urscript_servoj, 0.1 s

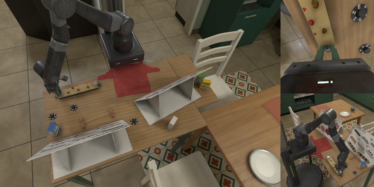R joints 62 58 84 0 37 -139, 247 -493 838, 0 0 -100, 98 -22 0, 23. Torso joints 528. Base. Camera 967 -253 1770, -49 23 -84, 36 93 4
servoj([1.0837, 1.0167, 1.4661, -0.0030, 0.6542, -2.4306])
rq_move(202)
set_torso([0.528])
set_base([0.000, 0.000, 0.0000])

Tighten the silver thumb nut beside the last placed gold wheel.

servoj([1.0818, 1.0172, 1.4638, -0.0043, 0.6579, -1.9828])
rq_move(255)
